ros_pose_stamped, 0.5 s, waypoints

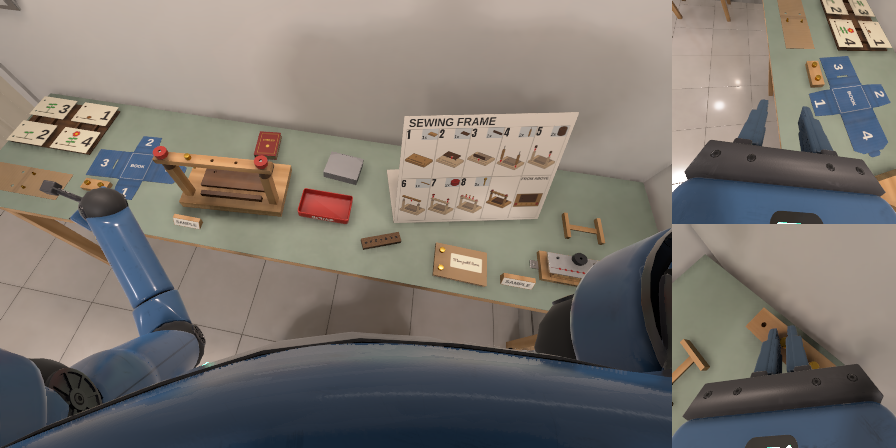R 228 -883 64, 38 -61 -69, -85 -53 0, 13. L 553 554 128, 41 64 -65, 84 -54 0, 44. Base. Camera 93 -8 808, 45 -5 -89, -12 -99 0
right_pose: {position: {x: 0.2280, y: -0.8832, z: 0.0640}, orientation: {x: 0.804, y: -0.448, z: 0.342, w: 0.189}}
right_gripper: {position: 0.0126}
left_pose: {position: {x: 0.5531, y: 0.5542, z: 0.1277}, orientation: {x: -0.798, y: -0.434, z: -0.368, w: 0.201}}
left_gripper: {position: 0.0441}
base: {forward: 0.0000, left: 0.0000, turn_left: 0.000}

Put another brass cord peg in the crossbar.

right_pose: {position: {x: 0.2303, y: -0.8778, z: 0.1289}, orientation: {x: 0.808, y: -0.440, z: 0.343, w: 0.187}}
right_gripper: {position: 0.0066}
left_pose: {position: {x: 0.5531, y: 0.5543, z: 0.1276}, orientation: {x: -0.798, y: -0.434, z: -0.367, w: 0.201}}
base: {forward: -0.0001, left: -0.0001, turn_left: 0.000}
